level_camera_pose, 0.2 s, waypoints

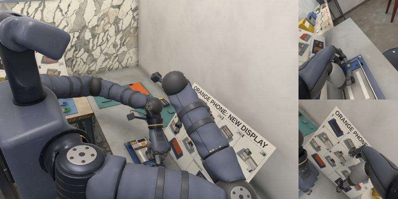R 148 512 648, 0 100 0, 78 0 63, 96, tips 15 -12 123, 21 106 124, 4 106 125, -13 107 122, -28 104 102. L 25 720 659, -18 98 -11, -43 2 90, 11, tips 18 -28 107, 18 -64 108, 6 -44 65, -10 -41 59, -22 -41 53. Base. Camera 749, 1 54 84, 100 -2 0
R537628412500600500578500563096t500500500i500500500m500500500r500500500l500500500 L506680415482598489457502590011t500500500i500500500m500500500r500500500l500500500 B500500500

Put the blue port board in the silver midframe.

L506680415482598489457502590015t500503500i500497500m500501503r500500502l500501502
